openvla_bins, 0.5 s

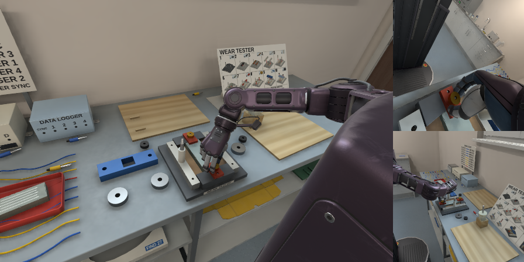R 54 103 605, -7 79 61, -57 47 -67, 28, tips 13 19 104, 20 58 105, 5 61 105, -8 34 55, -18 33 50. Base. Camera 514, 7 -79 -61

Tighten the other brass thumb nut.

128 128 128 128 128 128 67 128 127 128 128 127 128 128 122 128 128 128 128 128 128 128 128 128 128
